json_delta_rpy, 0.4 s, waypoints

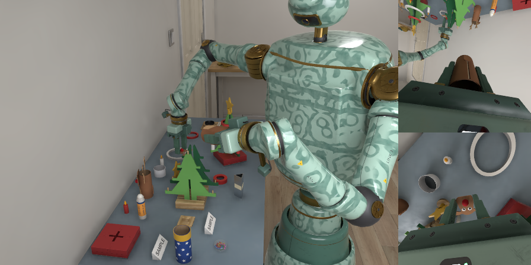R 286 -471 839, 0 -1 -100, -92 -39 1, 38. L 469 13 1119, -1 -95 -30, 100 -1 0, 45. Base. Camera 965 653 1484, -52 -75 -40, -81 58 -4

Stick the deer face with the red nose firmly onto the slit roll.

{"right": {"position": {"x": 47.4, "y": 33.6, "z": 139.7}, "rotation": {"roll": 0.1, "pitch": 0.0, "yaw": -6.8}, "grip": 0.31}, "left": {"position": {"x": 0.1, "y": -0.1, "z": -0.1}, "rotation": {"roll": 0.1, "pitch": 0.0, "yaw": 0.0}, "grip": 0.39}, "base": {"forward": 0.0, "left": 0.1, "turn_left": 0.0}}
